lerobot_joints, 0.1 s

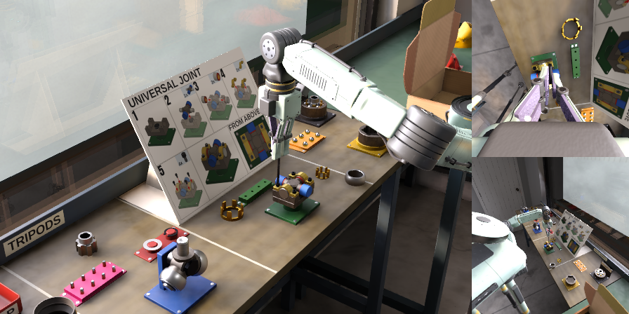R joints -68 115 72 103 -118 -101 -93, 662 81 174, 0 0 -100, 79 -61 0, 4. Torso joints 619. Base. Camera 497 1368 876, 17 -86 -49, -98 -20 0
{"j1.pos": -68.3, "j2.pos": 114.8, "j3.pos": 72.1, "j4.pos": 102.6, "j5.pos": -118.5, "j6.pos": -100.5, "j7.pos": -93.2, "grip.pos": 3, "t1.pos": 618.9, "forward.pos": 0.0, "left.pos": 0.0, "turn_left.pos": 0.0}

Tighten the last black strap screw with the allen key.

{"j1.pos": -68.9, "j2.pos": 115.7, "j3.pos": 72.6, "j4.pos": 102.9, "j5.pos": -119.3, "j6.pos": -99.7, "j7.pos": -120.1, "grip.pos": 0, "t1.pos": 619.0, "forward.pos": 0.0, "left.pos": 0.0, "turn_left.pos": 0.0}
